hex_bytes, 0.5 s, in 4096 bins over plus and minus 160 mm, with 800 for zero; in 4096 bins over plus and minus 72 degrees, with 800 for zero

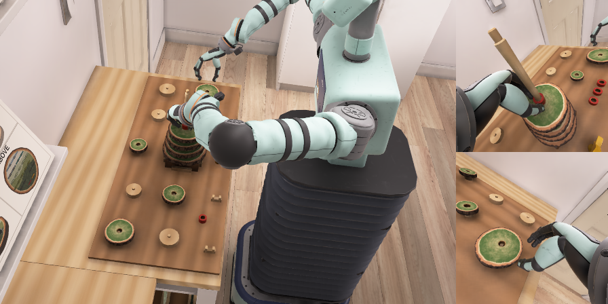R 31 1029 1345, -2 94 -34, -100 0 7, 38, tips 13 14 105, 20 65 105, 5 65 105. L -30 931 990, 19 94 30, 87 -2 -49, 21, tips 13 -21 105, 18 -55 105, 4 -54 104. Base. Camera 1083, 7 72 69, 99 -10 0

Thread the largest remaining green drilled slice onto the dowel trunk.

80D79A8077B67FF8D188180080080080080080080080080086A81043981C8237BF8727FE848801801784805800785805800800800
